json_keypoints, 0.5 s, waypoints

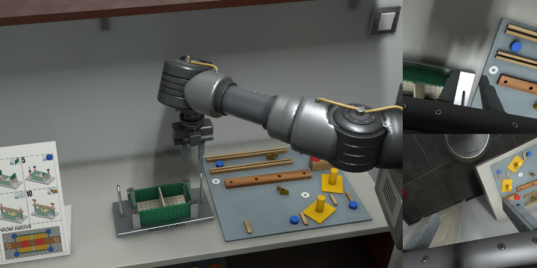R 382 -61 450, 0 0 -100, 0 100 0, 110. L 486 576 106, 0 0 -100, 23 -97 0, 35. Base. Camera -712 527 1066, 81 2 -59, 1 -100 -1
{"right": {"points": [381.9, -60.8, 570.5, 381.8, -125.9, 450.5, 381.8, 4.1, 450.4]}, "left": {"points": [486.4, 575.7, 225.7, 492.4, 548.8, 105.6, 479.7, 602.5, 105.7]}, "base": [0.0, 0.0, 0.000]}

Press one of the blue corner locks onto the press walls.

{"right": {"points": [381.6, -62.0, 570.4, 381.5, -127.0, 450.4, 381.5, 3.0, 450.4]}, "left": {"points": [567.5, 500.6, 170.4, 573.4, 472.3, 50.4, 561.8, 528.9, 50.4]}}
